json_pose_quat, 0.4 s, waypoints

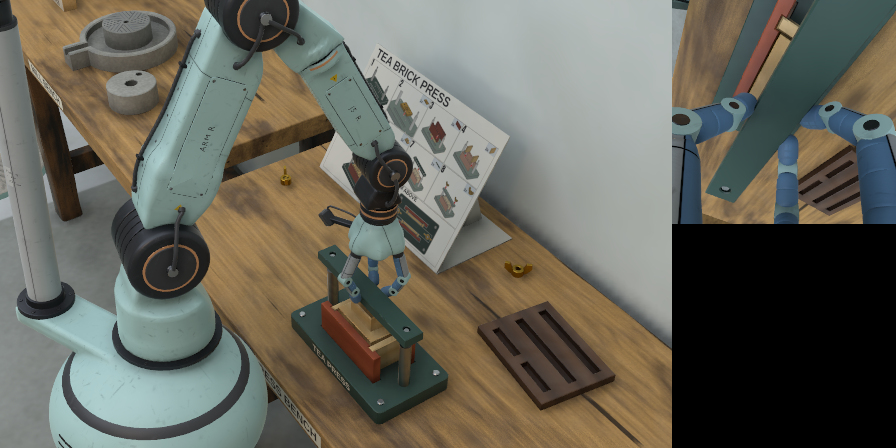R 266 -191 955, -7 1 -100, 92 -39 -7, 33, tips 0 -33 147, 15 14 144, -15 13 144. Base. Camera -746 -792 2060, 64 43 -63, 55 -84 -1
{"arm": {"position": [0.266, -0.191, 0.955], "rotation": [0.023, -0.833, -0.552, 0.029], "gripper": 0.033, "thumb": [0.000, -0.033, 0.147], "index": [0.015, 0.014, 0.144], "middle": [-0.015, 0.013, 0.144]}, "base": [0.000, 0.000, 0.000]}

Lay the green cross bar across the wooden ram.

{"arm": {"position": [0.266, -0.192, 0.946], "gripper": 0.018, "thumb": [0.000, -0.012, 0.140], "index": [0.012, 0.000, 0.140], "middle": [-0.012, 0.001, 0.140]}}
